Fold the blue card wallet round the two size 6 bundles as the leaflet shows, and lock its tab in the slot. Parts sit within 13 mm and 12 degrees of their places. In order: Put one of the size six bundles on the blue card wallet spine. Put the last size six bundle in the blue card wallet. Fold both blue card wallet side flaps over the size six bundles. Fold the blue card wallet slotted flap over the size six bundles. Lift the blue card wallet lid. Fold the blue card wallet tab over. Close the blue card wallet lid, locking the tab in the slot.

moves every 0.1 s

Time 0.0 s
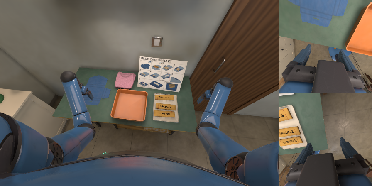C557 R625688347500600500600500492094e581638280 L401678351500600500600500492094e432644282

hold
B502502498
B506506491
B512512483
B519518475
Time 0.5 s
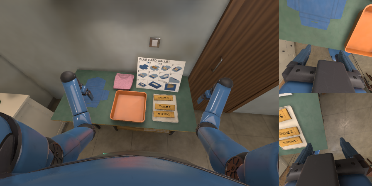C557 R624688347500600500600500492094e581638281 L401677352500600500600500492094e431644281

B524524468
B528527463
B531530459
B533531456
B533531455
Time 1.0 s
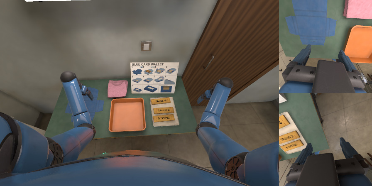C557 R625688347500600500600500492094e582638280 L402678351500600500600500492094e433644279

B532530457
B529528460
B526524465
B522520471
B516516479
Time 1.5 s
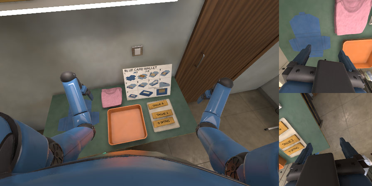C558 R625688346500600500600500492094e582638279 L402678351500600500600500492094e433644279

B509510487
hold
hold
hold
hold
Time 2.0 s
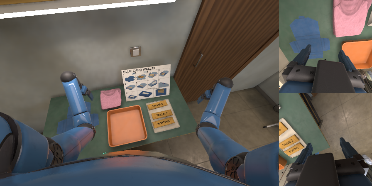C557 R624688347500600500600500492094e581638281 L401678352500600500600500492094e431644283

hold
hold
R499501501 L499502501
R500505500e500506500 L500505500e500506500
R501513499e500514500 L501512498e500514500
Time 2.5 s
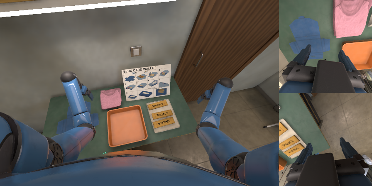C557 R625688347500600500600500492094e581637280 L402678351500600500600500492094e432643281

R501519499e500520500 L501518498e500520500
R500520500e500521500 L500520500e500521500
R500517500e500518500 L500517501e500518501
R499509500e500510500 L499509501e500510500
hold
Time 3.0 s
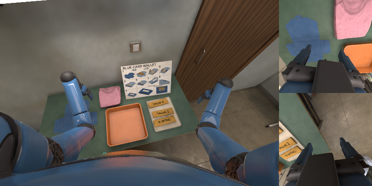C558 R625688347500600500600500492094e581638280 L401678351500600500600500492094e432644281

hold
hold
hold
R491502502500504500474
R480503504500508500500
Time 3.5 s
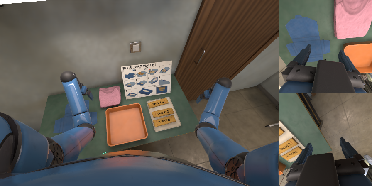C557 R622688347500600500599500488094e580638280 L401678351500600500600500492094e432644282

R470505506500512500500
R462506507500516500500
R458507507500517500500
R457507508500517500500
R458508508500518500500
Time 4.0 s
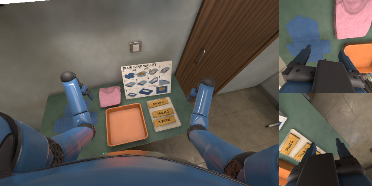C557 R601692352501600500591499459068e571641278 L401678351500600500600500492094e432644282

R458508508500518501500
R458508507501517501500
R458507508501517500500
R458507508500518500500
R457508507500518501500
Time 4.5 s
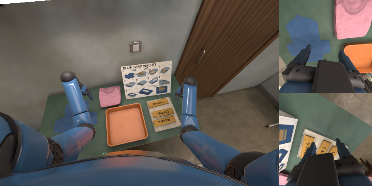C557 R577696356501600500572500431068e563643278 L401678351500600500600500492094e432644282

R458507507500517501500
R458507508500517500500
R458508508500518500500
R459510508500518501500
R461514507501517501500
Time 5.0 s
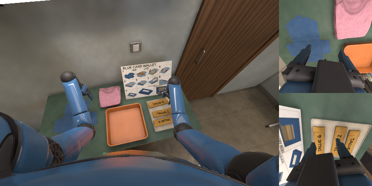C557 R554701361500600500546500411068e555642280 L401678351500600500600500492094e432644282

R464516507501516500500
R471516505500514500500
R480512504500510500500
R490507502501505501500
hold
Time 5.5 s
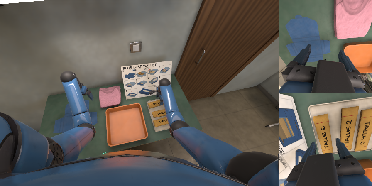C557 R543708363500600500528500404068e550640284 L401678351500600500600500492094e432644282

hold
R501499499500500500500
R500501499
R499508501 L500500500
R498515502
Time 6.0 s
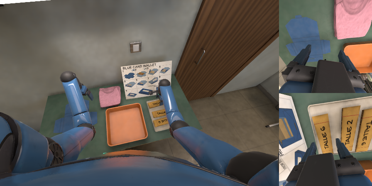C557 R543711363500600500528500404068e550640284 L401678351500600500600500492094e432644282

R498519502
R498521502
R499518501
R500514500
R500509500
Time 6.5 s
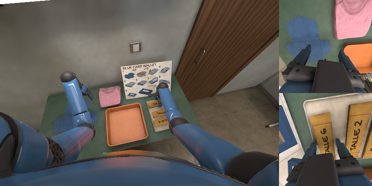C557 R542720364500600500528500404068e550638287 L401678351500600500600500492094e432644282

R500505500
hold
hold
hold
R500501500499501500481
hold
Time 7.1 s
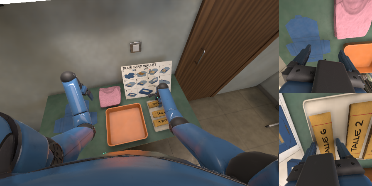C557 R542721364500600500528500404067e550638288 L401678351500600500600500492094e432644282

hold
hold
hold
hold
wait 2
R500492499
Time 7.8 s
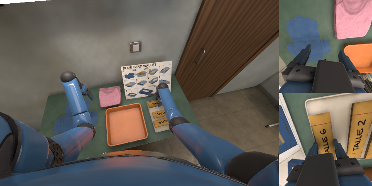C557 R542721364500600500527500404053e550638288 L401678351500600500600500492094e432644282

R500480499
R500466500
R500459499
R500464499
R500473499
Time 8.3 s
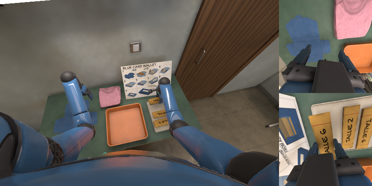C557 R542704364500600500527500404053e550640284 L401678351500600500600500492094e432644282

R500486500
hold
hold
R500499500
hold
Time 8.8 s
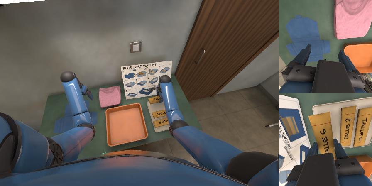C557 R542701364500600500527500404053e550640284 L401678351500600500600500492094e432644282

B499503500
B498509500
B498516500
B497523500
B496529501
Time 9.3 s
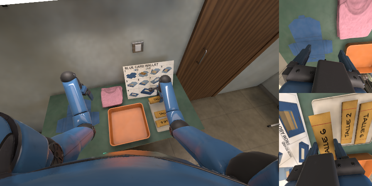C557 R541701364500600500527500404053e548640284 L401677351500600500600500492094e430644282

B496534501
B495539501
B494543501
B493547501
B493550501
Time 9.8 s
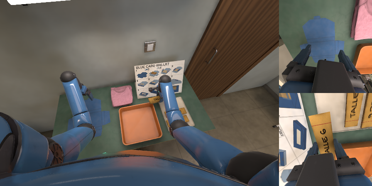C557 R542701364500600500527500404053e549640284 L401678351500600500600500492094e431644282

B493552501
B493554501
B493555501
B493554501
B493553501
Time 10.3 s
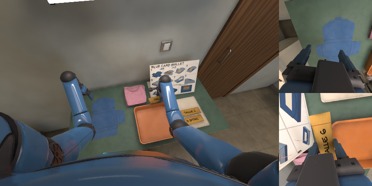C557 R542701364500600500527500404053e550640284 L402678351500600500600500492094e432644282

B493551501
B493549501
B494545501
B495541501
B495536501
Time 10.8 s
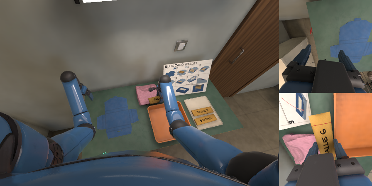C557 R542700364500600500527500404053e551640284 L402678351500600500600500492094e433644282

B495531501
B497526500
B498519500
B498513500
hold
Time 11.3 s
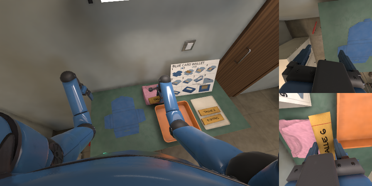C557 R542701364500600500527500404053e551640284 L402678351500600500600499492094e433644282

hold
hold
hold
hold
hold
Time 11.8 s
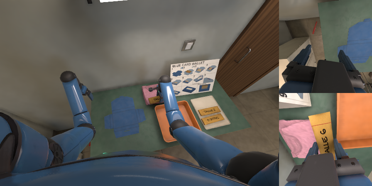C557 R542701364500600500527500404053e549640284 L401678351500600500600500492094e431644282

R488499496
R477499491
R466500487500501500500
R458500484
R453499482500501500500
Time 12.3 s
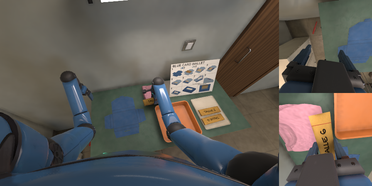C557 R528701359500600500526500404053e545641281 L401678351500600500600500492094e432644282

R452499482500502500500
R452500482
R452500482500501501500
R453500482500501501500
R453500482
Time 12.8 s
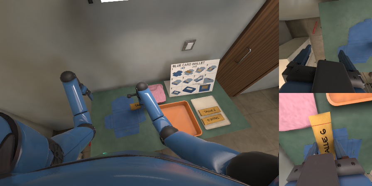C557 R502701349500600500524500403053e536642277 L402678351500600500600500492094e432644282

R453500482500501500500
R453502482
R453508483500501501500
R457513485500502501500
R467515488
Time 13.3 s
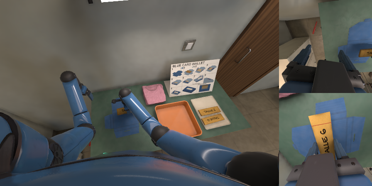C557 R476704340501600500521500402053e525638277 L402678351500600500600500492094e432644282

R478514492
R490509496
hold
R500499499
hold
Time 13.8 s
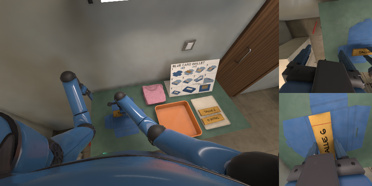C557 R470708338500600500521500402053e522637277 L401678351500600500600500492094e432644282

R500499500
hold
hold
R500499501
hold
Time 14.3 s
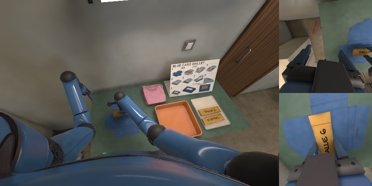C557 R470708338500600500521500402053e522637278 L401678351500600500600500492094e432644282

hold
hold
R499507500
R498514501
R497518502
R497520502
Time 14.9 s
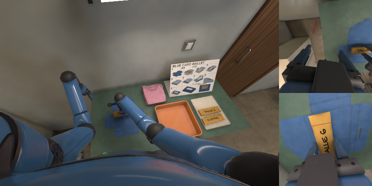C557 R470714338500600500521500402053e520635280 L401678351500600500600500492094e432644282

R498517501
R500513500
R500508500
R500504500
R500502500
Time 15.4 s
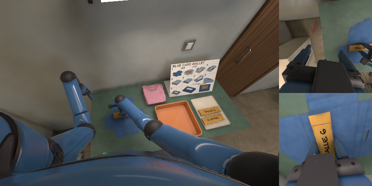C557 R469720339500600500521500402053e517632282 L401678351500600500600500492094e432644282

hold
hold
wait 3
R500499499
hold
hold
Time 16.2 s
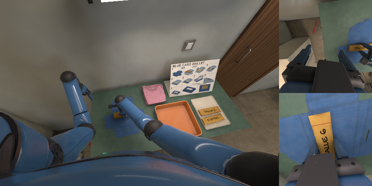C557 R469720339500600500521500402053e517632282 L401678351500600500600500492094e432644282

hold
R500500499500500500510
R500500499500500500505
hold
hold
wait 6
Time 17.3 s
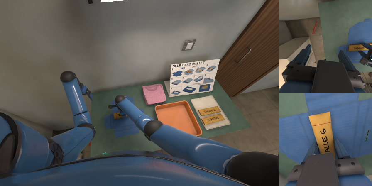C557 R469720338500600500521500402058e518632282 L401678351500600500600500492094e432644282

R501497500
R501492500
R500485500
R500478500
R500479500
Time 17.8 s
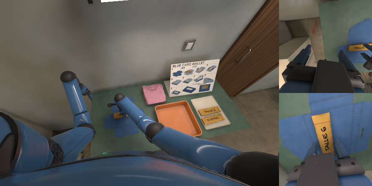C557 R469713339500600500521500402058e520634280 L401678351500600500600500492094e432644282

hold
R500498500
hold
hold
hold
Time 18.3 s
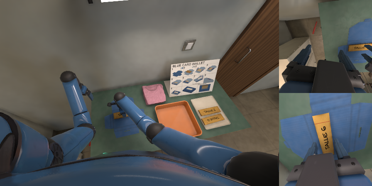C557 R469712338500600500521500402058e520635279 L401678351500600500600500492094e432644282

R509492499500500500505
R520484499
R533480498
R543478497
R549484496
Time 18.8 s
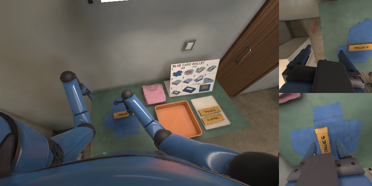C557 R485702338499600500521501402063e530642273 L401678351500600500600500492094e432644282

R552492497
R554498497
R554500497500499499500
R554500496
R554500496
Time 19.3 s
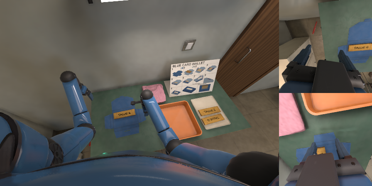C557 R511701336500600500522501402063e544648263 L401678351500600500600500492094e432644282

R554501496
R553500497
R553500497
R553500497
R553500497
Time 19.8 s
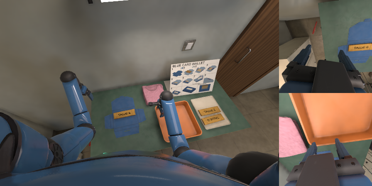C557 R543701334500600500522501402063e552651255 L401678351500600500600500492094e432644282

R554500497
R554501497499499499500
R554500497
R553500497
R553500497
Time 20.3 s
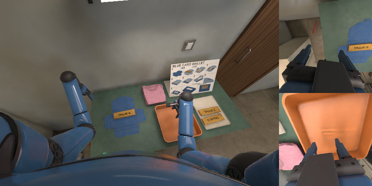C557 R572701332500600500523500403063e557651254 L401678351500600500600500492094e432644282

R554500498
R554500498
R554499498
R554500497
R554500497
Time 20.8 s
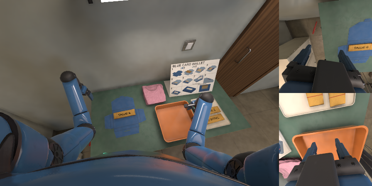C557 R602701330500600500523500403063e564649259 L401678351500600500600500492094e432644282

R554500497500499499500
R554499498
R553499498
R553500497
R553502497
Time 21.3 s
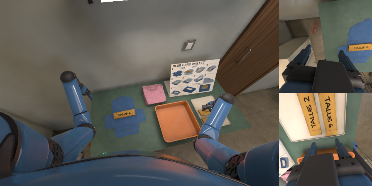C557 R631702328500600500524500403063e577645267 L401678351500600500600500492094e432644282

R552507497
R549512497
R538514498
R526514499
R513509500
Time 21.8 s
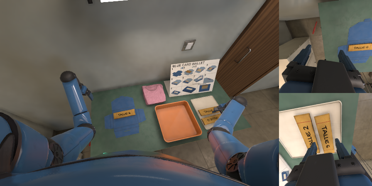C557 R651708327500600499524499403063e592636274 L401678351500600500600500492094e432644282

hold
hold
hold
hold
hold
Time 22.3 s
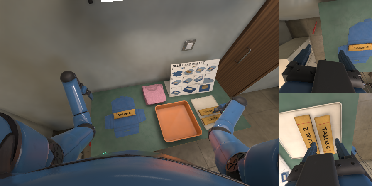C557 R652709327501600500524499403063e593635274 L401678351500600500600500492094e432644282

R499507499500499501500
R498515497
R497519496
R497520497
R498518498
